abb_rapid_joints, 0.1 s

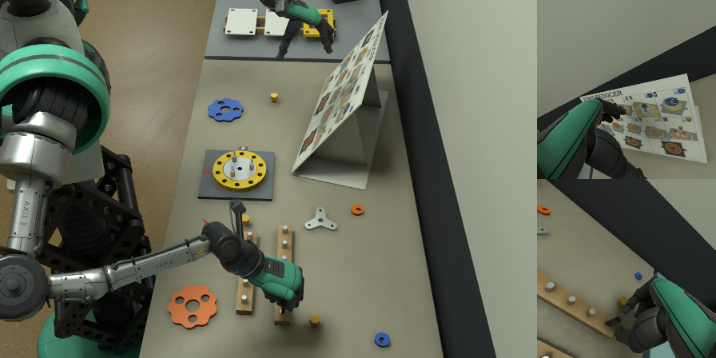R joints -45 55 29 121 34 -52 40, 354 -457 78, 3 -1 -100, 94 -35 3, 10, tips 15 29 124, 15 64 125, 6 43 74, -10 40 66, -22 39 60. L joints 101 24 -92 90 65 -78 70, 555 8 313, 0 0 -100, -100 0 0, 96, tips 15 12 123, 21 -106 124, 4 -106 125, -13 -107 122, -28 -104 102. Torso joints 363. Base. Camera 141 -1041 1051, 21 67 -72, 95 -30 0
T_ROB_R: MoveAbsJ [-44.9,54.7,29.0,121.0,34.1,-52.1,40.1], vmax, fine, tool0;
T_ROB_R: g_MoveTo 10.3;
T_ROB_R: Set_thumb [14.9,28.6,124.2];
T_ROB_R: Set_index [15.3,64.3,125.5];
T_ROB_R: Set_middle [6.3,43.5,74.2];
T_ROB_R: Set_ring [-10.1,40.3,66.2];
T_ROB_R: Set_little [-21.5,39.2,59.5];
T_ROB_L: MoveAbsJ [101.4,23.7,-92.2,90.1,64.7,-77.6,69.8], vmax, fine, tool0;
T_ROB_L: g_MoveTo 96.0;
T_ROB_L: Set_thumb [15.1,12.0,123.1];
T_ROB_L: Set_index [21.1,-105.7,124.2];
T_ROB_L: Set_middle [4.0,-106.2,125.3];
T_ROB_L: Set_ring [-12.5,-106.9,121.6];
T_ROB_L: Set_little [-28.1,-104.4,102.2];
Set_torso [362.9];
Set_base [0.0,0.0,0.0];

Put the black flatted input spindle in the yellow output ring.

T_ROB_R: MoveAbsJ [-43.6,56.0,25.6,119.6,32.0,-50.6,41.9], vmax, fine, tool0;
T_ROB_R: g_MoveTo 3.2;
T_ROB_R: Set_thumb [14.9,33.4,124.2];
T_ROB_R: Set_index [15.3,59.8,125.5];
T_ROB_R: Set_middle [6.2,43.3,74.2];
T_ROB_R: Set_ring [-10.2,40.3,65.7];
T_ROB_R: Set_little [-21.2,39.2,59.5];
T_ROB_L: MoveAbsJ [101.5,23.7,-92.2,90.2,64.7,-77.6,69.8], vmax, fine, tool0;
